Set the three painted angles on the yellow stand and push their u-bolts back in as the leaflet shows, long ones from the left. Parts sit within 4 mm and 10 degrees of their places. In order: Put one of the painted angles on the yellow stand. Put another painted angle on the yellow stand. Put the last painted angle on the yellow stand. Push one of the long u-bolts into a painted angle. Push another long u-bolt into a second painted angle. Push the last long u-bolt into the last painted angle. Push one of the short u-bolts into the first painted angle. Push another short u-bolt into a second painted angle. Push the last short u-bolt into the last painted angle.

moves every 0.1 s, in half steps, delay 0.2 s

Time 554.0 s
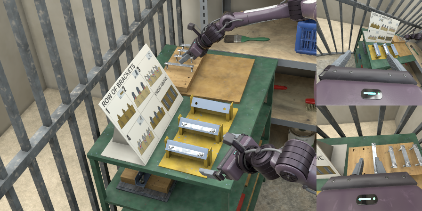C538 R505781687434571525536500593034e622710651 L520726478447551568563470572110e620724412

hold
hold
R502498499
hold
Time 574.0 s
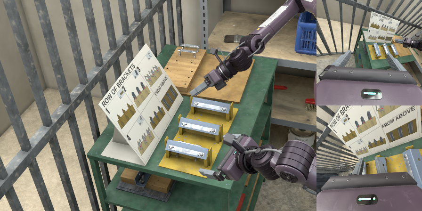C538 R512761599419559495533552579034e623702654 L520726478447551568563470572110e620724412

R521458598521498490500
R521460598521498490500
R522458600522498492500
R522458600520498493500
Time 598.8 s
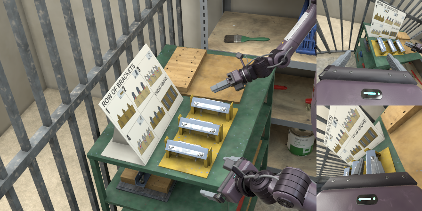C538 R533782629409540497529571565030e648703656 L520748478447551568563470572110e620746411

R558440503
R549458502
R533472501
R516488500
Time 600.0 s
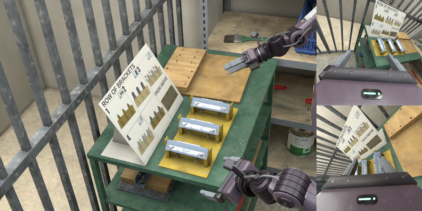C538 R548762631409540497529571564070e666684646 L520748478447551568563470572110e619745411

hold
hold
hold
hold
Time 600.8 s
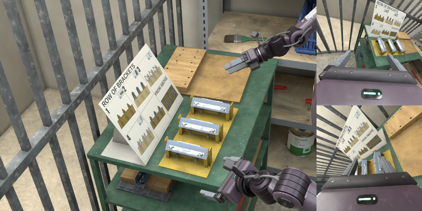C538 R548762631409541497529571564070e667684646 L520748478447551568563470572110e619745411

hold
hold
hold
hold
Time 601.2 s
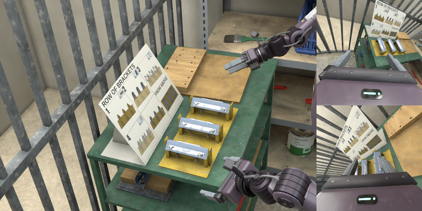C538 R548762631409541497529571564070e667684646 L520748478447551568563470572110e619745411

done
